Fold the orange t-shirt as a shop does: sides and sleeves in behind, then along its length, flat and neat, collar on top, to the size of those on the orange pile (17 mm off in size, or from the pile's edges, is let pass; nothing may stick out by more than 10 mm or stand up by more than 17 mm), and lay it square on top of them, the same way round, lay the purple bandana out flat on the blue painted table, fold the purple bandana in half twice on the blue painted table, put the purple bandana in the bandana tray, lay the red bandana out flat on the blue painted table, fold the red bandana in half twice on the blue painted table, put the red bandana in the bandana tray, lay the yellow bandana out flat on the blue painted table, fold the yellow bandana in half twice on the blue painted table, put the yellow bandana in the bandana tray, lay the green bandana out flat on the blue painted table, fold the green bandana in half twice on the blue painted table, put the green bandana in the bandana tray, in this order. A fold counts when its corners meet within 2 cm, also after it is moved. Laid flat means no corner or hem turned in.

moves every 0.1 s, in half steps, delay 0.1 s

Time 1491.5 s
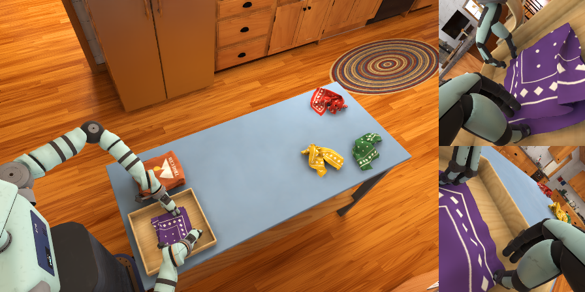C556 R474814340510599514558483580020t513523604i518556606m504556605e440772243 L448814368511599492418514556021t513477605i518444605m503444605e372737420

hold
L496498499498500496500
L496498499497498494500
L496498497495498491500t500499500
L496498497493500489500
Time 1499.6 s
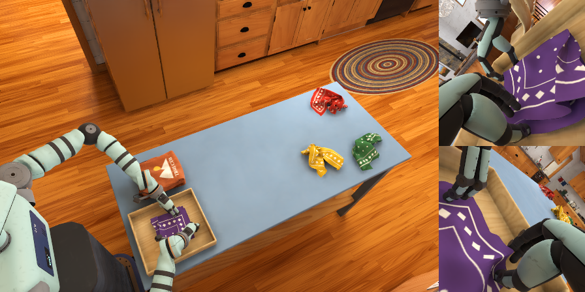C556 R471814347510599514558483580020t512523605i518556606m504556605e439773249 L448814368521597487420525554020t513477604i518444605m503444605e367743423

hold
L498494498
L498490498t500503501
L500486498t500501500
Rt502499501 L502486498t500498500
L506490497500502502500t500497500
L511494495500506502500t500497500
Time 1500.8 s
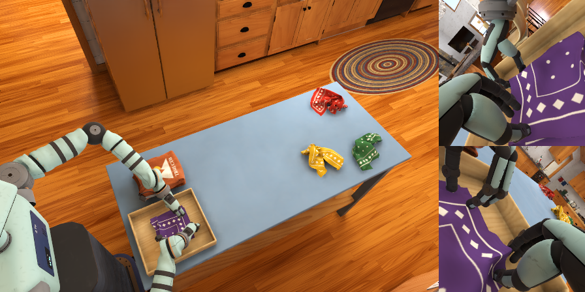C556 R472814347510599514558483580020t513523605i518556606m504556605e439773249 L455811365517598486424522561020t513477605i518444605m503444605e375737417

L515496494500506502500
L507498495500504500500
L502502498
R498504500t501498500 L500506500
L498508500
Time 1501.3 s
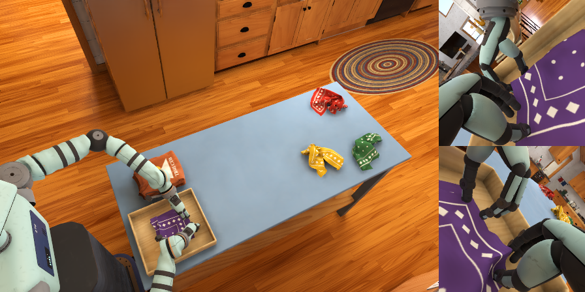C556 R471814347510599514558483580020t513523604i518556606m504556605e439773249 L459811364515598486427521565020t513477605i518444605m503444605e376744415

L496506500
L498504500
R498504498
hold
Rt501498501
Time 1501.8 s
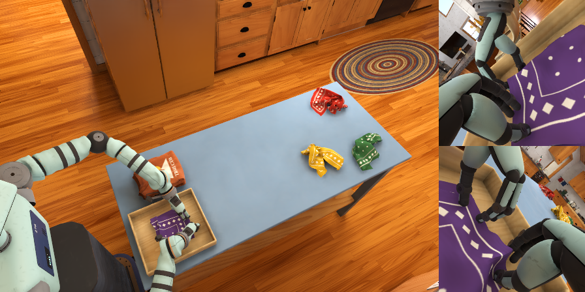C556 R471814347510599514558483580020t513523604i518556606m504556605e439773249 L459813364516598486427521565020t513477605i518444605m503444605e376746414

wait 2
R500506500
L498498498
R498504498
hold
L500500500
L498498500
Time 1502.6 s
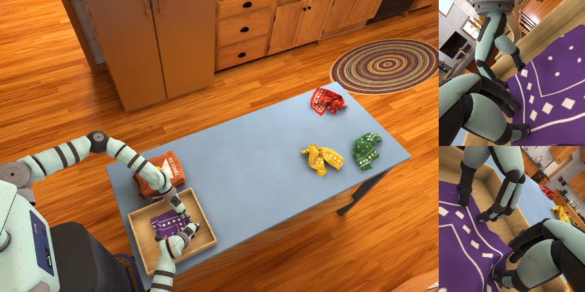C556 R471814347510599514558483580020t513523604i518556606m504556605e439773249 L459813364516598486427521565020t513477605i518444605m503444605e376746414

hold
Lt500500499
Rt500497501
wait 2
Rt501496501
Lt500500501
hold
L498500500
L496500502
L496498502
L497498504
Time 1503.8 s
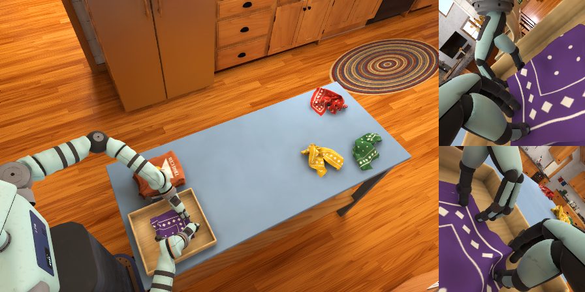C556 R471814347510599514558483580020t513523605i518556606m504556605e439773249 L459813365516598486427521565019t513476605i518444605m503444605e376746414

L497500504t499502500
L495500505
L495500505t499503500
Rt500495501 L495500505
L497502504t499504500
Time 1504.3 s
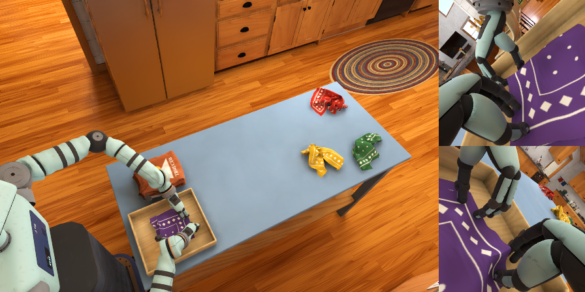C556 R471814347510599514558483580020t513524605i518556606m504556605e439773249 L458814366516598486427521565018t513475604i518444605m503444605e375746415

L497500504
L496500502t499505501
Lt499505501
hold
L498502500t499505501
Lt499506501
hold
R500506500
hold
Lt499507502
L498500502
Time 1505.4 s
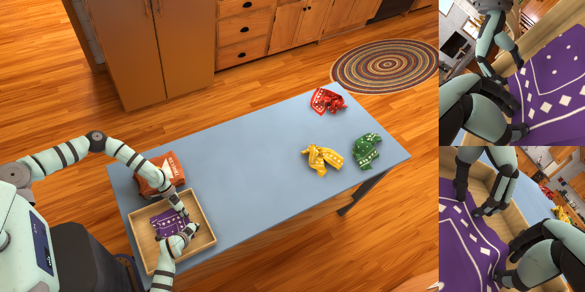C556 R471814347510599514558483580020t513523605i518556606m504556605e439773249 L458814367516598486427521565019t513476604i518444605m503444605e374747416

R500504498 L496500502
L497502504t499507501
R498506498 L495502505
R498506498t500495500 L495502507
L495500507t499507501
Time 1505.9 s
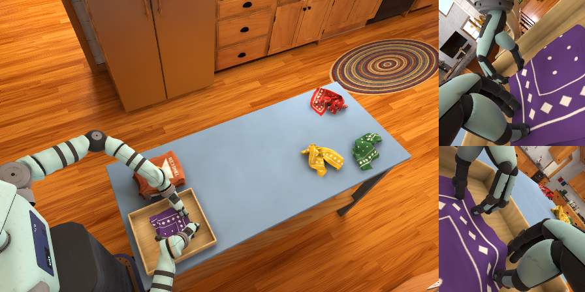C556 R471814347510599514558483580020t513523605i518556606m504556605e439773249 L458814367516598486427521565019t513476605i518444605m503444605e374746416

L495500507
L495502505t499507501
L493500505
L495500505
L497500504
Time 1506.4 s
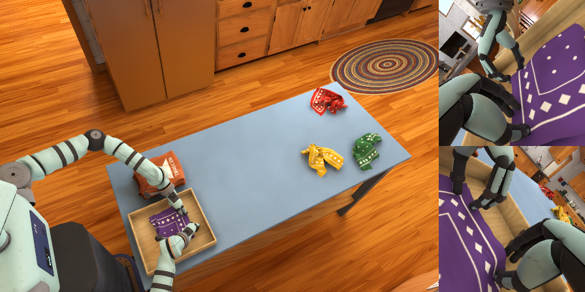C556 R471814347510599514558483580020t513523604i518556606m504556605e439773249 L456813369516598486427521565020t513477605i518444605m503444605e372747417

Rt500495502 L497500504
hold
hold
hold
L498502500
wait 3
L496500502
Lt498507500
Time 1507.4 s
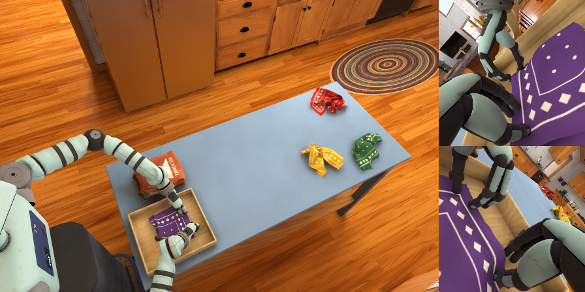C556 R471814347510599514558483580020t513523605i518556606m504556605e439773249 L456813369516598486427521565020t513477605i518444605m503444605e372747417

Rt500494500 L494502503
L492502503
L492500503
R500504498 L494500503t499506501
L494500503
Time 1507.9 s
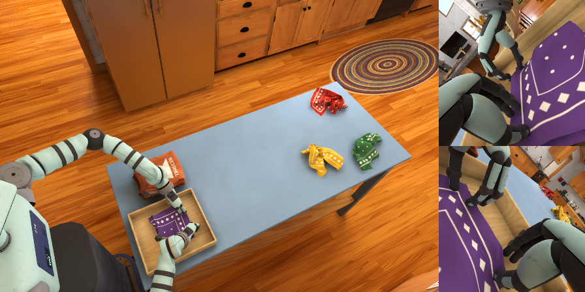C556 R471814347510599514558483580020t513523604i518556606m504556605e439773249 L455814370516598486427521565021t512478604i518444605m503444605e371747418

hold
Lt500505501
R498506498t499495501
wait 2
Rt499495502
hold
R500502498 L498498500t500505502
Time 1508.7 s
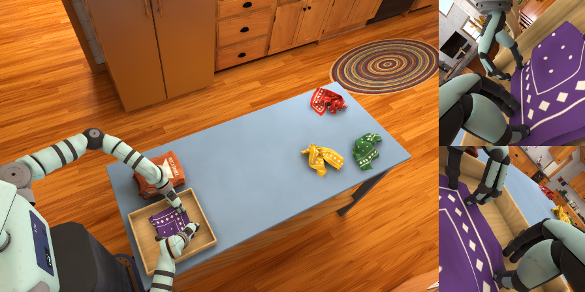C556 R471814347510599514558483580020t513523604i518556606m504556605e439773249 L455814371516598486427521565021t512478604i518444605m503444605e371747419

R500498498 L498490500t501505502
R500488498 L498480500
R500476498t499495500 L498468498t501501500
R498470498t500500499 L498462496t500496499
R496472497t500504499 L498466496t500495499
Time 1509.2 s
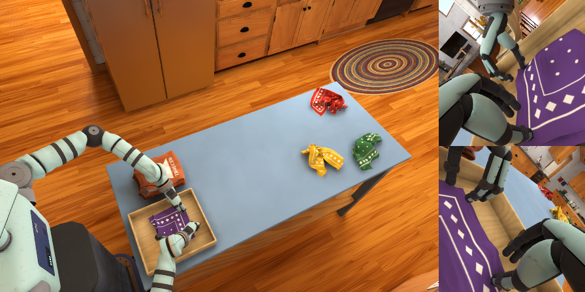C556 R472811347510599514558483580025t512518606i518556606m504556605e440772249 L455809371516598486427521565025t513482606i518444605m503444605e370744420

R496478499500498500500 L496474497t500500499i500496500m500496500
R498484500498494500500 L491482495500502502500t500507499i500491500m500491500
R496488500496490502500 L485486490502504504500m500491500
R494490501494484503500 L476488483504508503500i500494500
R492490499492478503500 L467490478505510505500t500503500
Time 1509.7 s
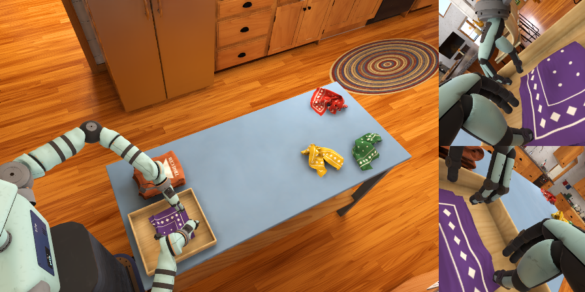C556 R471807347508599512553485584021t512522605i518556606m504556605e442769249 L453804369514598487428519567036t513485604i518436605m503436605e370738421

R488490499490472503500 L461490475507510507500
R488492499491470505500 L460490473507512507500e506472499
R488494501491468505500 L460492473507512507500e504474500
R488494503489468505500 L463492474505512507500e506480497
R488494503490472503500 L467494478505510505500e504486498
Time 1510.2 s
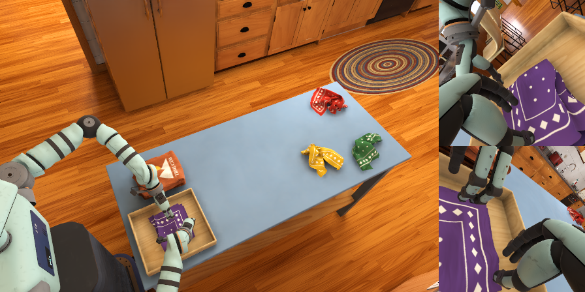C556 R468805347502600505528495596021t512522605i518556606m504556605e446762250 L442802363507599492435510575039t513487604i518435605m503435605e371731422

R488498503490474503500 L469496480505508505500e504492498
R486498504490476501500 L474498483504508503500e504494498
R485500506492476499500 L476502485502508504500
R487502506492474499500 L476504485502506504500
R485504508492474499500 L478506485504506501500
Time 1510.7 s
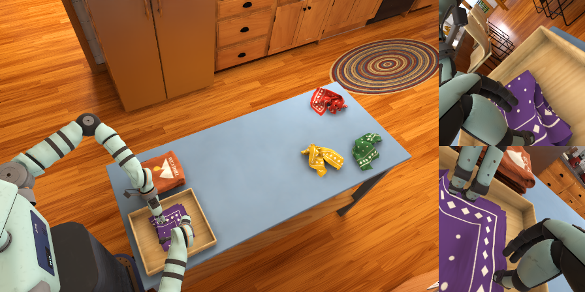C556 R465805348501600497506503600021t512522605i518556606m504556605e448758255 L436802359503600495440505580039t513487604i518435605m503435605e371727421

R483506510492474499500 L480506486504506501500
R483508510492474499500 L480506488502506502500
R481506510492476499500 L483506490502504502500
R483506510492478499500 L487506492502504502500
R485508510492478499500 L491502493
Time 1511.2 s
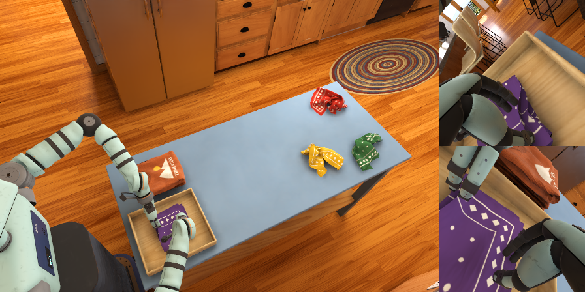C556 R461808351504599489479512597021t512522605i518556606m504556605e448758262 L431805355501600499445502583039t513487604i518435605m503435605e372727421

R487506510494480499500 L493500495
R487504508496484500500
R489504505496488500500
R492502503498492498500
R496500500498496498500
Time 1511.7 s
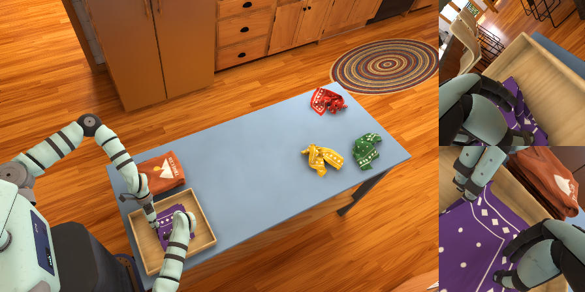C556 R458810353506599484464517592021t512522605i518556606m504556605e447758269 L430805355500600499446501584039t513487604i518435605m503435605e372727420

hold
hold
L493498495500502500500t500498500i500502500m500502500
L487500492t500495500
L482500488502504500500t500498500
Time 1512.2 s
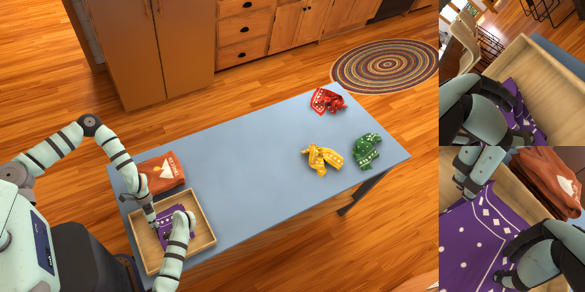C556 R458811353507598484464518591021t512522605i518556606m504556605e447758270 L429806354500600499446501584038t513486604i518436605m503436605e372727420

L480502484
L480504486500504500500
L485504490
L489506493
L493510495
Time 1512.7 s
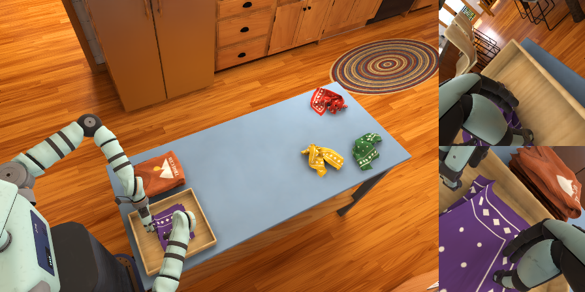C556 R458811353507598484464518591021t512522605i518556606m504556605e447758270 L425807352500600499449501586035t513484604i518437605m503437605e373727420

L496514497
L496516497e509506493
L496512499e505508495
L498506498e502508498
L500502500
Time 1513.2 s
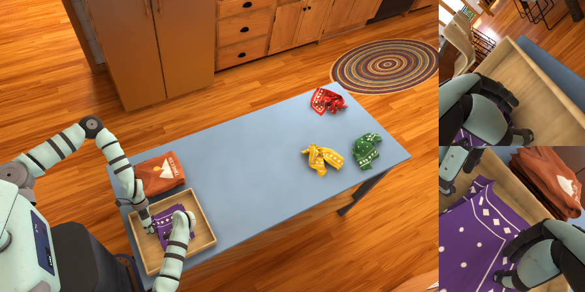C556 R458811353507598484464518591021t512522605i518556606m504556605e447758270 L424811351500600499449501586035t513484604i518437605m503437605e374729420

L502500502
L506498503
L510498503
L513498504
L515498506
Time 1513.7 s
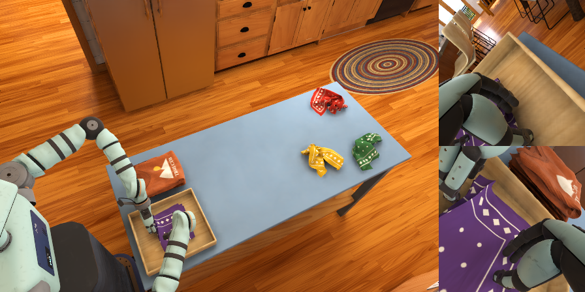C556 R458811353507598484464518591021t512522605i518556606m504556605e447758270 L427812352500600499449501586035t513484604i518437605m503437605e374730419

L513498506
L511496505
L508496503
L504498503
L502502502
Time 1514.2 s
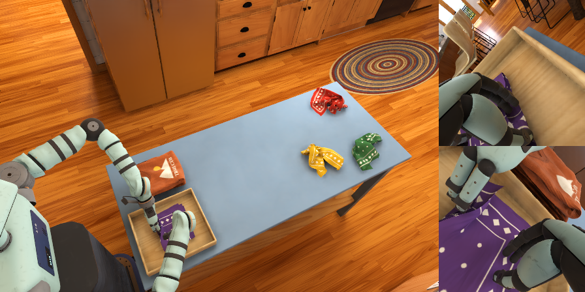C556 R458811353507598484464518591021t512522605i518556606m504556605e447757270 L430812354500600499449501586035t513484604i518437605m503437605e374731419

L500504498
L498504498
L498504498
L498504498
L498502498
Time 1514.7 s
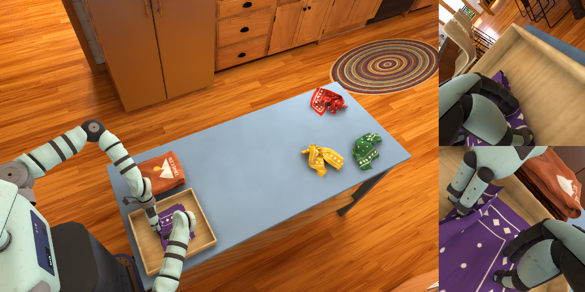C556 R458811353507598484464518591021t512522605i518556606m504556605e447757270 L431814354500600499449501586035t513484604i518437605m503437605e374733419

L498500498
hold
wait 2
L498500498
hold
L498500498
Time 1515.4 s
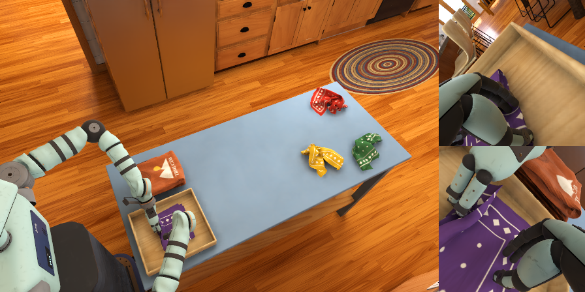C556 R458811353507598484464518591021t512522605i518556606m504556605e447757270 L431814354500600499449501586035t513484604i518437605m503437605e374734418

L498500498
L498502498
hold
L496502499
hold
L498504500
Lm501500500
hold
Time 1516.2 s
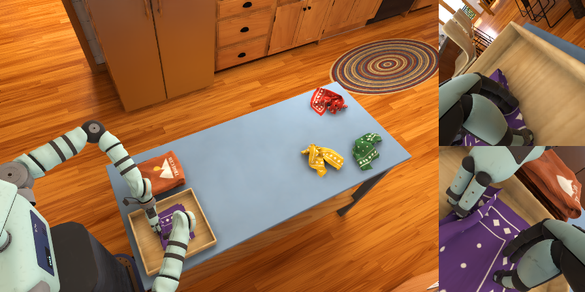C556 R458811353507598484464518591021t512522605i518556606m504556605e447758270 L431815354501600499449501586035t513484604i518437605m503437605e374734418

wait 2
R498498500 Lm500500501
R496500499
R496504499
R498506498 Lm499500501
R498506498
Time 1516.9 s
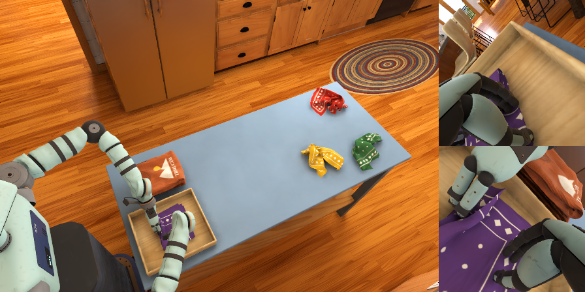C556 R458812353507598484464518591021t512522605i518556606m504556605e447758270 L431815354501600499449501586035t513484604i518437605m504437605e374734418

R498506498
R498504498 Lm500499501
R498502498
R498500498
hold
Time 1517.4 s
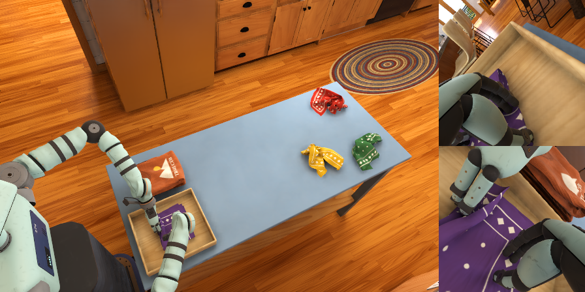C556 R457813353507598484464518591021t512522605i518556606m504556605e446759270 L431815354501600499449501586035t513484604i518437605m504437605e374734418

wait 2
R498498498
Lt500501501
hold
R500500500
Lm499498500
L496504499t500501500
hold
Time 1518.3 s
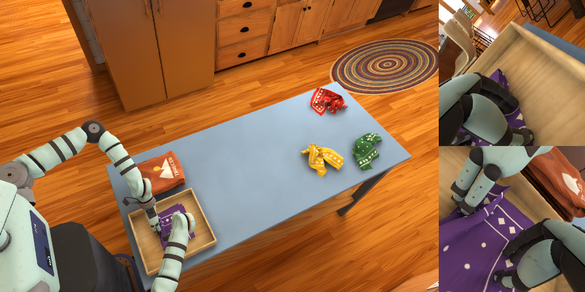C556 R457814353507598484464518591021t512522605i518555605m504556605e446759270 L431815354501600499449501586034t513484605i518437605m503437605e374734418

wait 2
L498502498m501499501
R500498498 Lt500502500
R502498498
R504500498 Lt501502499
R504498498
R503498496i499501500
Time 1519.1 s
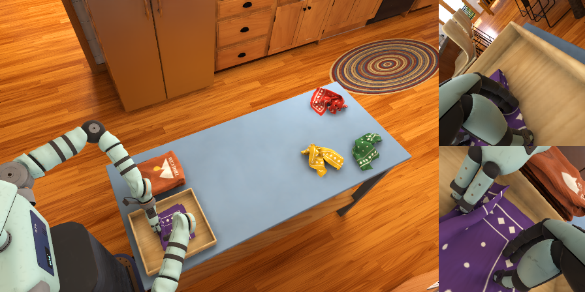C556 R458814353507598484464518591021t512522605i518555605m504556605e446759270 L431815354501600499449501586035t513485604i518437605m504437605e374734418

R505500495 Lt501500500
R506500497 Lt500499500m500499500
R504498498
R504498498i500501500 L498504500
R504498498
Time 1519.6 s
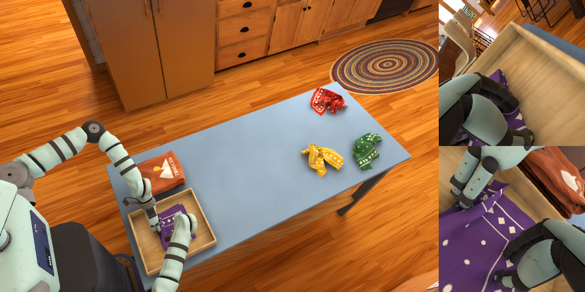C556 R459814352507598484464518591021t512523605i517556605m504556605e446759270 L431815354501600499449501586036t513485604i518437605m504437605e374734418

R502500498 Li500501500
R502498498 Lt500495500i500504500m500501500
Lt500492499i500506499m500503500
L498504498t500492499
Ri501500500
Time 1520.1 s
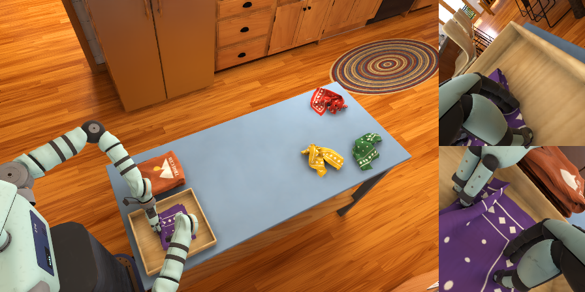C556 R460814352507598484464518591021t512523605i517556605m504556605e446759270 L431815354501600499449501586029t513481604i518441605m504437605e374734418

L496504499t500499500m500502500
Lt500501501i500499501
Lt500502501
Ri500499500 Lt500503501
Lt500502501m500502501
R498498500 L496502500
Lt500502501
R496498500
R494498501i499500500 Li500501500m500502500
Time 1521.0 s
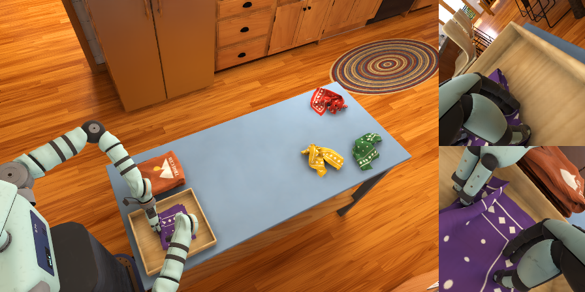C556 R460814352507598484464518591020t512523605i518555605m504556605e446759270 L431815354501600499449501586025t513478604i518442605m504440605e374734418

R492498501 L498502498
R490498501
R490498501i500501501 L496502500t500501500
R492498501 Lm500501500
R492496503
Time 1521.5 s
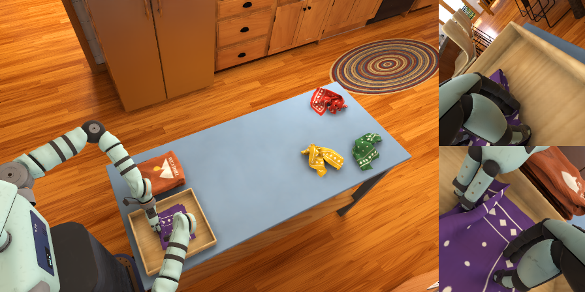C556 R458814353507598484464518591020t512523605i517555605m504556605e446759270 L431815354501600499449501586024t513478604i518443605m504441605e374734418

R490498503
R492498501
R492498501i501502500
R494498501
R496498500
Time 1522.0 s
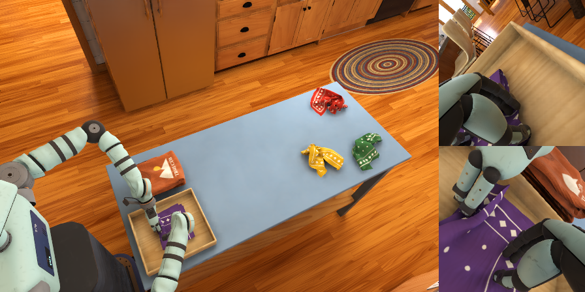C556 R457814353507598484464518591020t512523605i518555605m504556605e446759270 L431815354501600499449501586024t513479604i518443605m504441605e374734418

Ri500502500 L498504500
Ri500502500
hold
R498496500 L496502499
hold
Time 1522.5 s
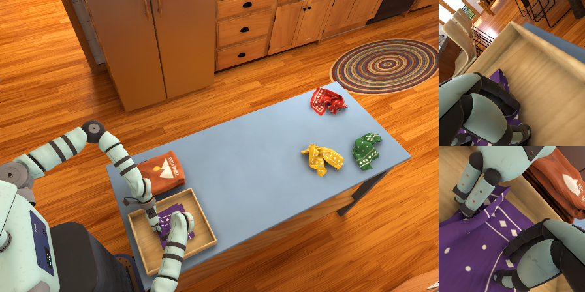C556 R456814353507598484464518591021t512523605i518556605m504556605e446759270 L431815354501600499449501586024t513479604i518443605m504441605e374734418

L498504500
Ri500499500
hold
hold
L496502499
hold
